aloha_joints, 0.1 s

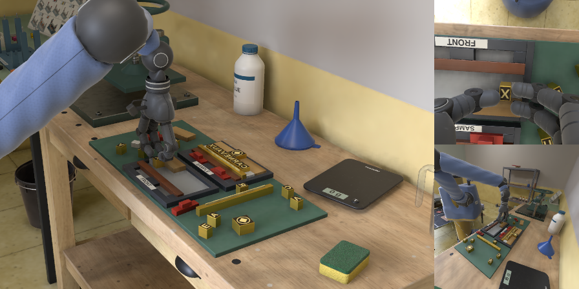R joints -10 131 16 120 -71 37 75, 561 -496 923, -4 0 -100, 51 86 -2, 15, tips 0 -21 159, 15 17 160, -15 17 161. Torso joints 399. Base. Camera -680 -1281 1626, 81 41 -42, 45 -89 1
[-0.170, 2.286, 0.271, 2.089, -1.245, 0.638, 1.309, 0.10, 0.000, -0.021, 0.159, 0.015, 0.017, 0.160, -0.015, 0.017, 0.161, 0.399, 0.000, 0.000, 0.000]

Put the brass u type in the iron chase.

[-0.190, 2.315, 0.286, 2.054, -1.240, 0.663, 1.255, 0.14, 0.000, -0.023, 0.159, 0.015, 0.021, 0.160, -0.015, 0.021, 0.161, 0.399, 0.000, 0.000, 0.000]
